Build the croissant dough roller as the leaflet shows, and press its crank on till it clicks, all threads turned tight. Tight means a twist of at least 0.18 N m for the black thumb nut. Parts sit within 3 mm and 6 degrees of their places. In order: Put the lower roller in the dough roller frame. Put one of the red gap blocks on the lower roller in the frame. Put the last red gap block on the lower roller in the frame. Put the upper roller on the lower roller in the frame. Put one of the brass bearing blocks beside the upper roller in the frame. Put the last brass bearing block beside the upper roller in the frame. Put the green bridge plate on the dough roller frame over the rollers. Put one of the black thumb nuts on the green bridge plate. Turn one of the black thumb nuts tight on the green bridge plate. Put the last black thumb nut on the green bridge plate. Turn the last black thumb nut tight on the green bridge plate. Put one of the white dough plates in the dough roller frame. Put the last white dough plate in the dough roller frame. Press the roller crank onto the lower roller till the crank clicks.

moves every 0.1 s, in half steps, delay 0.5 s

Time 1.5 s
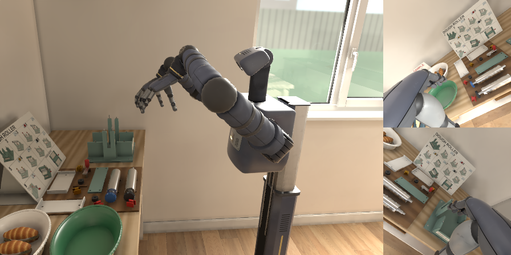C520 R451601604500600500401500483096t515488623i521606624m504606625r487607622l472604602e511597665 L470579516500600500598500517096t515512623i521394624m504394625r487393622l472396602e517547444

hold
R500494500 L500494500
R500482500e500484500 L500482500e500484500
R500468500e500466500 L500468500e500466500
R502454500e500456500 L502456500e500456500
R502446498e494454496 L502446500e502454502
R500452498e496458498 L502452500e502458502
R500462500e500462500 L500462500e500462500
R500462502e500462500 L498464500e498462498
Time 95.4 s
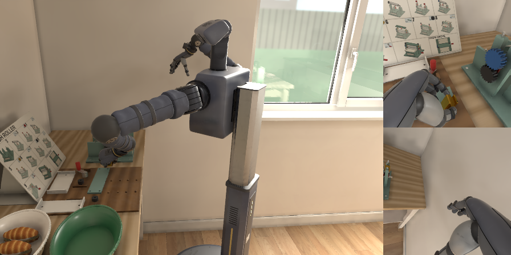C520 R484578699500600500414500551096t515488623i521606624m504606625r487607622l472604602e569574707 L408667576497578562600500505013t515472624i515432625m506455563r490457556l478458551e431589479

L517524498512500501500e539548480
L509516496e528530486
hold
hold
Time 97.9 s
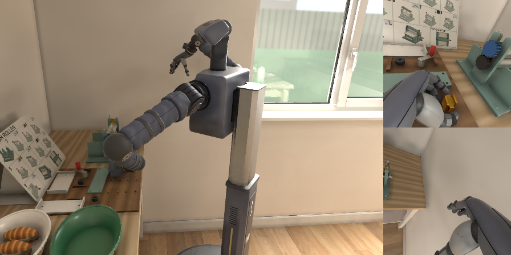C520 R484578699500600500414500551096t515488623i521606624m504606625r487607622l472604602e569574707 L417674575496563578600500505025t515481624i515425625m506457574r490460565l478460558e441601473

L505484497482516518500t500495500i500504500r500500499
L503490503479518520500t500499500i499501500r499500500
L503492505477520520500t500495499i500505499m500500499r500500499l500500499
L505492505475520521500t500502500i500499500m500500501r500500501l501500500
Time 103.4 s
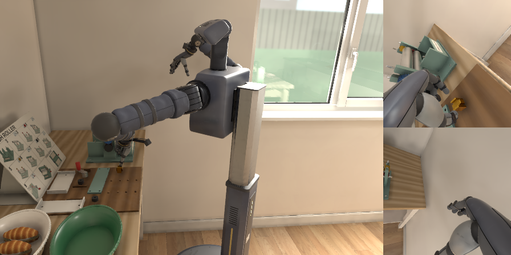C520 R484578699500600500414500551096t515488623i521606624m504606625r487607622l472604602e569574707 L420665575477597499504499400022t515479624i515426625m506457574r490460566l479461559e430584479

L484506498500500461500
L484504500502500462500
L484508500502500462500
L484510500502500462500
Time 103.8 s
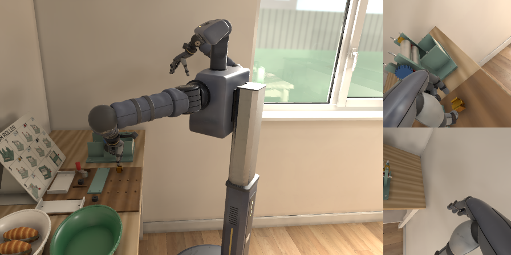C520 R484578699500600500414500551096t515488623i521606624m504606625r487607622l472604602e569574707 L416665575505600500504500400022t515479624i515426625m506457574r490460566l479461559e428580482

L485510501502500462500
L485510501502500462500
L488510499501500469500
L492508500500500480500
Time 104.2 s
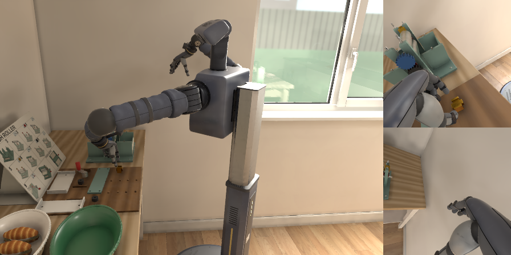C520 R484578699500600500414500551096t515488623i521606624m504606625r487607622l472604602e569574707 L414666575530595501504500400022t515479624i515426625m506457574r490460566l479461559e426584485

L498504500501500488500
hold
hold
L500500500
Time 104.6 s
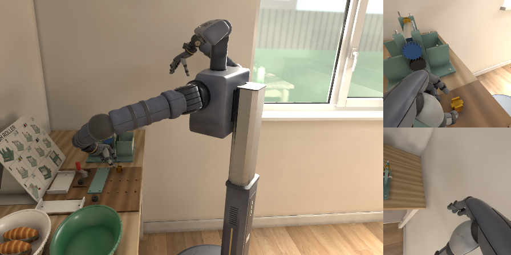C520 R484578699500600500414500551096t515488623i521606624m504606625r487607622l472604602e569574707 L411668575557582502504500400022t515479624i515426625m506457574r490460566l479461559e423592494

L500502500
L508514502
L520528502t500498500i499502500e499506504
L524534501t500495500i499504500
L522530501500500502500i500504500m500500501
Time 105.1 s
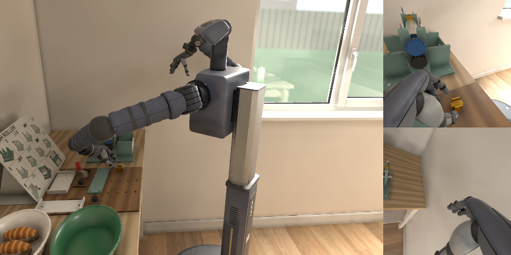C520 R484578699500600500414500551096t515488623i521606624m504606625r487607622l472604602e569574707 L411668575562579503504500400022t515479624i515426625m506457574r490460566l479461559e422594496

L514518501t500496500i500505500
Lt500496500i500505500
Li500505500
L500500498t500496500i500505500
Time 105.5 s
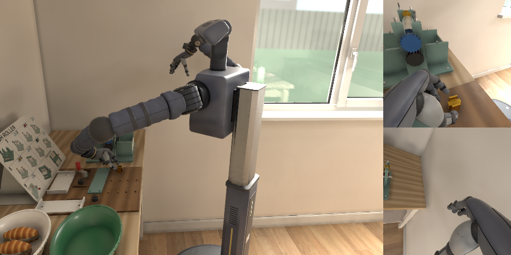C520 R484578699500600500414500551096t515488623i521606624m504606625r487607622l472604602e569574707 L414673576562579502504500400020t515477624i515428625m506457574r490460566l479461559e422595497

Lt500496500i500505500
Lt500496500i500501500
Lt501495498i501506498m500500499
Lt501488496i502513496m500500497r500500497l500500498
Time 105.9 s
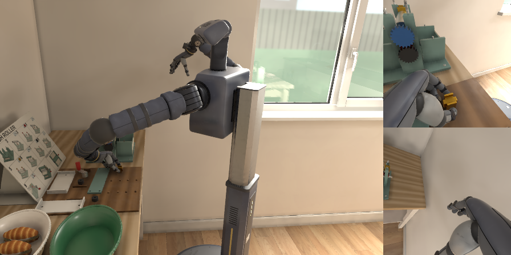C520 R484578699500600500414500551096t515488623i521606624m504606625r487607622l472604602e569574707 L416675576561579502504500400012t515472624i515433625m506457574r490460566l479461559e423596497

Lt502482494i504520493
L502490500499500506500t502481494i503519493m500500497r500500497l501500497
L502478500498500516500m500500497r500500497
L502472500498500526500m500500497l501499497
L504472501499500533500i503518494m500500497r500500497
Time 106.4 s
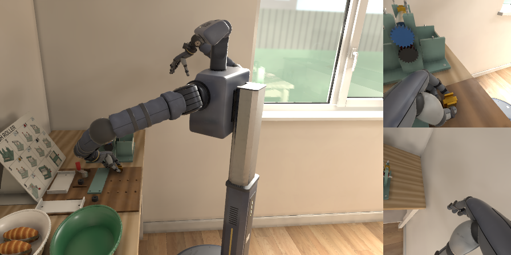C520 R484578699500600500414500551096t515488623i521606624m504606625r487607622l472604602e569574707 L416675576561579502504500400009t515470624i515436625m506457574r490460566l479461559e423596497

L506480501500500535500
L506490501500500537500m500500497r500499497l500500498
L506496501498500536500
L504498501499500534500m500500497r500499498l500499498e503468486
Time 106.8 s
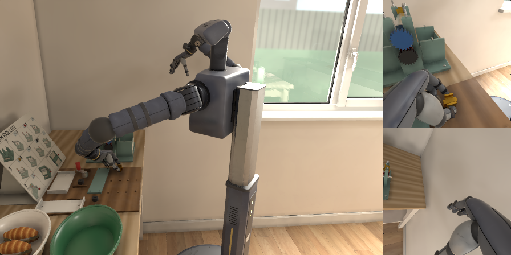C520 R484578699500600500414500551096t515488623i521606624m504606625r487607622l472604602e569574707 L416673576555584502504500400008t515470624i515437625m506457570r490460562l479461556e424592493

L504498499499500534500
L506498499498500536500
L508498502498500536500t502481494m500499498r499499499l500499499
L506498501499502534500e512512484
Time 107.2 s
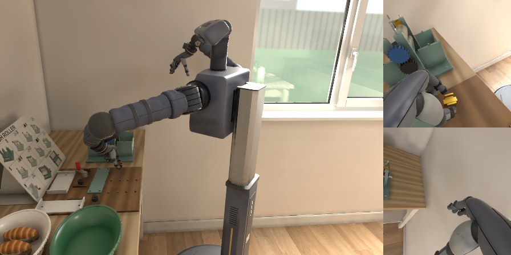C520 R484578699500600500414500551096t515488623i521606624m504606625r487607622l472604602e569574707 L416670576533594501504500400008t515470624i515437625m507457567r490460559l479460554e425587488

L504500501499502534500
L504502499499500534500m500499500r500499499
L504500501500500537500
L502502500500500539500
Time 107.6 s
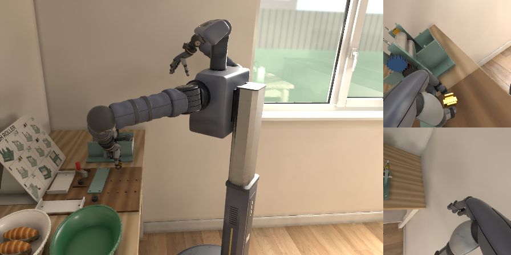C520 R484578699500600500414500551096t515488623i521606624m504606625r487607622l472604602e569574707 L416670576507600500504499400008t515470624i515437625m507457564r490459557l479459552e426581485

L502502500500500539500
L504500501500500537500
L504500501500500537500
L504502501498500538500
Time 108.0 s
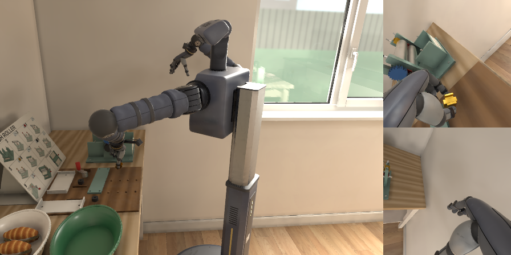C520 R484578699500600500414500551096t515488623i521606624m504606625r487607622l472604602e569574707 L416670576478598499503499400008t515470624i515437625m507455563r490458556l478458551e429587481

L504504501498500536500
L504504501499500534500
L502510500499500531500
L503520503499500524500e500530518
